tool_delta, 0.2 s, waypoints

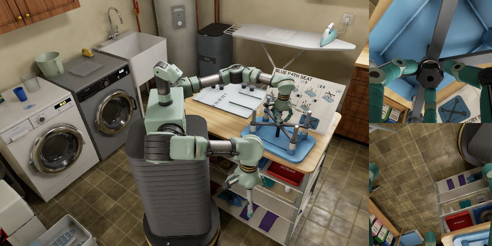R 151 841 597, 0 100 0, 1 0 100, 142, tips 0 -82 147, 71 41 147, -71 41 147. L 446 971 1163, 1 100 0, -55 1 84, 41, tips 0 29 146, 25 -14 146, -25 -15 147. Base. Camera 1952, -6 63 78, 100 9 0

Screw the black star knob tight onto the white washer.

R500500500 L500500500500500496499t500500500i500501500m500500500 B500500500
